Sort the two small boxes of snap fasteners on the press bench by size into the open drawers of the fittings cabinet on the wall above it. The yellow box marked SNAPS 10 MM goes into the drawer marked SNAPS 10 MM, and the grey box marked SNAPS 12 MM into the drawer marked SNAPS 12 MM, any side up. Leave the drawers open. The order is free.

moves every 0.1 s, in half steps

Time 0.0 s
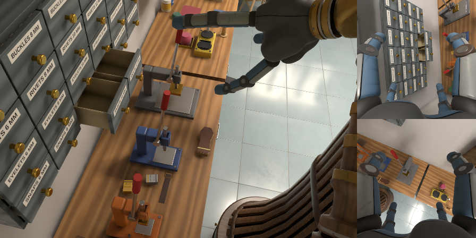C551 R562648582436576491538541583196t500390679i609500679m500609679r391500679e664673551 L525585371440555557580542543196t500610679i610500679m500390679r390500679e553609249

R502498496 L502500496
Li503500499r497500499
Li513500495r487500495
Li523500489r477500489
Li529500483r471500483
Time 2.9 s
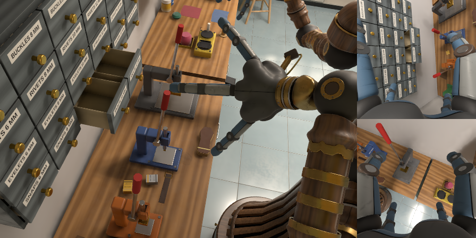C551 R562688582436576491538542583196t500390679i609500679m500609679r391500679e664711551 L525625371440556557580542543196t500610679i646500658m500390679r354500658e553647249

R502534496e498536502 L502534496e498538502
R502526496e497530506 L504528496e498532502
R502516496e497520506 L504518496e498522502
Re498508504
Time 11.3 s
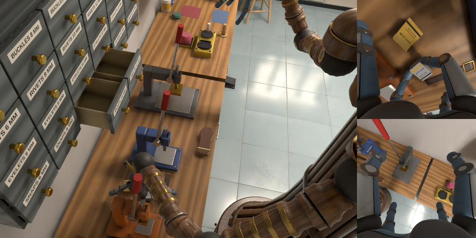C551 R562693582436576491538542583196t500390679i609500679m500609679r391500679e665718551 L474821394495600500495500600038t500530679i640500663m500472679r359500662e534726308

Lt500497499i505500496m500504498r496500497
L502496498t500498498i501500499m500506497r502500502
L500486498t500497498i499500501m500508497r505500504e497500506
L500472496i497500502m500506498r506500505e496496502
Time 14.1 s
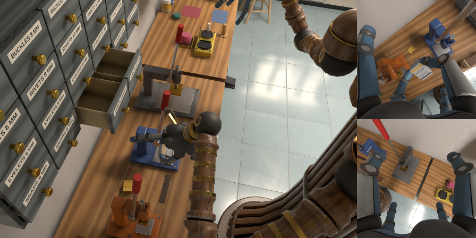C551 R562693582436576491538542583196t500390679i609500679m500609679r391500679e665718551 L497738404452585522508479597036t500528679i629500670m500473679r371500670e531707288

L531398515503502512500
L527396515501502514500
L523396516501502514500
L519394516501502514500
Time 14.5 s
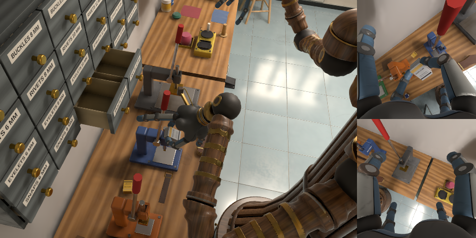C551 R562693582436576491538542583196t500390679i609500679m500609679r391500679e664718551 L502718407444580524512479597036t500528679i629500670m500473679r371500670e524696294

L510394517501502514500e468434545
L502396518499502514500e470432545
L496396520497502514500e472426546
L490394519497500514500
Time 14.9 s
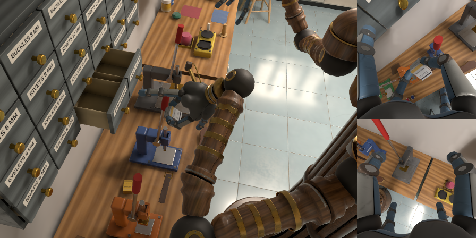C551 R562693582436576491538542583196t500390679i609500679m500609679r391500679e665718551 L502695412437574524515482597036t500528679i629500670m500473679r371500670e517680303

L484396521497500516500
L478398520496500518500
L474398520496498518500e490424537
L470400521494498520500e493428535
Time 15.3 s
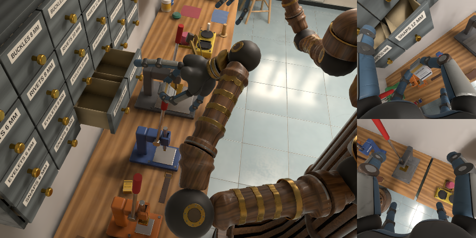C551 R562693582436576491538542583196t500390679i609500679m500609679r391500679e665718551 L496669418427566521517488598036t500528679i629500670m500473679r371500670e514662311

L462406523494498522500
L454410524494496524500
L445420527493496528500
L437430528493496529500
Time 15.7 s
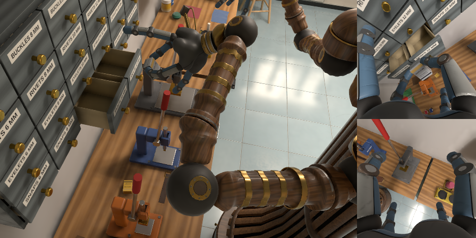C551 R562693582436576491538542583196t500390679i609500679m500609679r391500679e665718551 L484650424416553515515496599036t500528679i629500670m500473679r371500670e514646317

L433450526493496528500e513432515
L436470522494498522500e518426502
L449486511497500516500e519438494
L465496505499500510500e510466497
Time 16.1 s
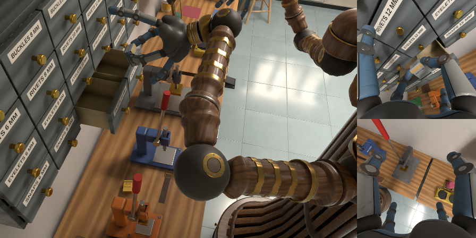C551 R562693582436576491538542583196t500390679i609500679m500609679r391500679e665718551 L472644429410542511513503599036t500528679i629500670m500473679r371500670e518630319

L484500499
L496500496
hold
hold
hold
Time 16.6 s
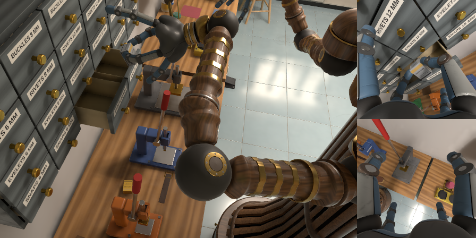C551 R562693582436576491538542583196t500390679i609500679m500609679r391500679e665718551 L470644429409540511513503599036t500528679i629500670m500473679r371500670e518629318

hold
L505500494
hold
hold
hold
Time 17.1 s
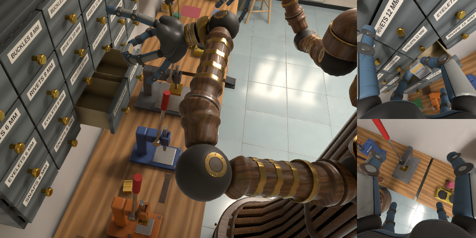C551 R562693582436576491538542583196t500390679i609500679m500609679r391500679e665718551 L470644429409540511513503599036t500528679i629500670m500473679r371500670e518629318

L488502499498496500500
L472506503498494500500
L459510506496492500500
L455516508496490500500
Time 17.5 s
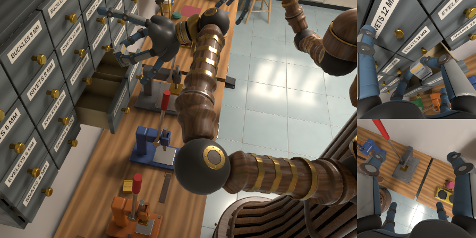C551 R562693582436576491538542583196t500390679i609500679m500609679r391500679e665718551 L463646430409541505508505600036t500528679i629500670m500473679r371500670e518629322

L469524505
L490532499498498502500
L503536494
L505538494
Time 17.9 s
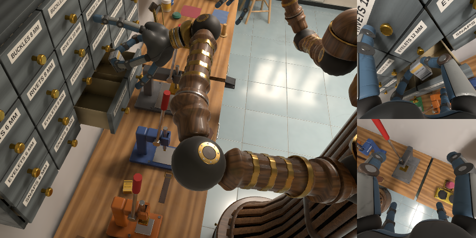C551 R562693582436576491538542583196t500390679i609500679m500609679r391500679e665718551 L460654431409540503506507600036t500528679i629500670m500473679r371500670e517632324

L502538496
L502536498
L502528498
L504522496m498504499
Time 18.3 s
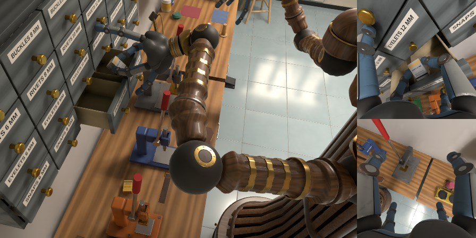C551 R562693582436576491538542583196t500390679i609500679m500609679r391500679e665718551 L459660431408540503506507600036t500529679i629500670m502473679r371500670e516635324

L505512494t500499499m499501499
L505504494t500501500m500500499
Lt500502500m500499499
Lt500502500m500498500
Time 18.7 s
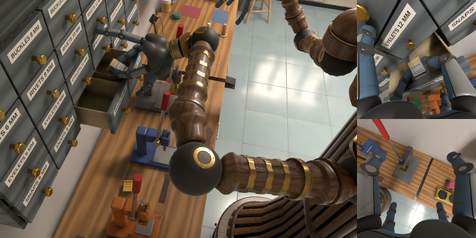C551 R562693582436576491538542583196t500390679i609500679m500609679r391500679e665718551 L460662431409540503506507600040t500530679i629500670m501471679r371500670e515636324

Lt500502500m500498500
Lt500503500i505500496m499496500r494500497
Lt500502500i511500492r489500493
Li512500491r488500491
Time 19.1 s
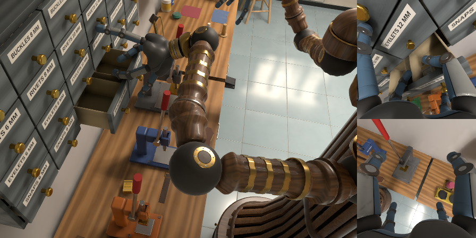C551 R562693582436576491538542583196t500390679i609500679m500609679r391500679e665718551 L460662431409540503506507600046t500533679i636500665m501468679r363500665e515636324

L502490496i509500493r491500493
L504476496i507500495r494500495
L504462496r496500497
L505456494i502500498
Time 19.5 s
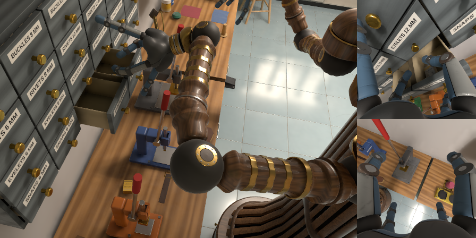C551 R562693582436576491538542583196t500390679i609500679m500609679r391500679e665718551 L460657431409540503506507600047t500533679i646500658m501467679r355500658e516634324

L513456485504498496500t500505500m499494500e502494496
L531462473509498493500t500507500i501500499m499492500r499500499e503498484
L548478456513498487500t500506500i505500496r498500498
L566496440518496482500i505500496e509496449
